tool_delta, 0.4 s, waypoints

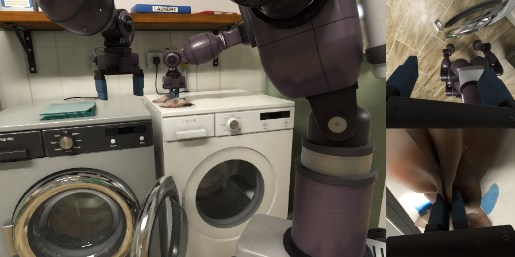R -89 186 1265, 0 100 0, 96 0 28, 9. L -194 91 757, -1 100 0, 74 1 67, 94. Camera 1056, -1 25 97, 100 3 0

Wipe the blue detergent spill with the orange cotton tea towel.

R467501502500500500495 L500500500
